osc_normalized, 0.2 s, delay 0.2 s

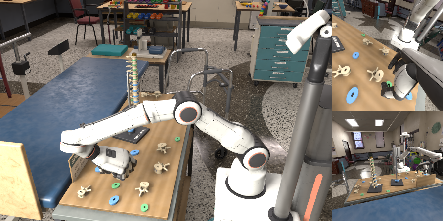R 600 85 70, 8 -32 -94, -96 -27 1, 36, tips 22 27 165, 22 106 166, 9 62 106, -14 58 94, -30 56 85. Base. Camera 230 1027 903, 15 -87 -48, -98 -17 0

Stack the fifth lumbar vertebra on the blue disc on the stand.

[0.005, -0.082, -0.131, 0.000, 0.000, 0.000, 0.47, 0.000, 0.000, 0.000, 0.000, 0.000, 0.000, 0.000, 0.000, 0.000, 0.000, 0.000, 0.000, 0.000, 0.000, 0.000, 0.000, 0.000, 0.000]
